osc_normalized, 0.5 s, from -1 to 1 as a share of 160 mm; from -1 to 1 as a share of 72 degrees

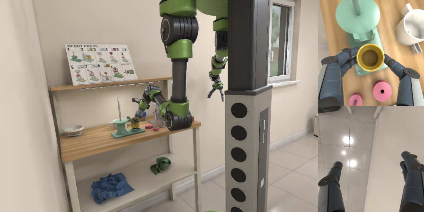R 424 -768 975, 16 14 -98, 99 -7 15, 126, tips 0 -75 146, 12 74 147, -12 74 147. L 550 117 958, 32 45 -83, 80 -60 -2, 45, tips 0 31 145, 12 -31 146, -12 -32 146. Base. Camera -379 835 1255, 69 -70 -18, -72 -69 -7

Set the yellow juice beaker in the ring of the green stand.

[0.000, 0.000, 0.000, 0.000, 0.000, 0.000, -1.00, 0.000, 0.000, 0.000, 0.000, 0.000, 0.000, 0.000, 0.000, 0.000, -0.005, 0.001, -0.114, 0.000, 0.000, 0.000, 0.51, 0.000, 0.000, 0.000, 0.000, 0.000, 0.000, 0.000, 0.000, 0.000, 0.000, 0.000, 0.000]
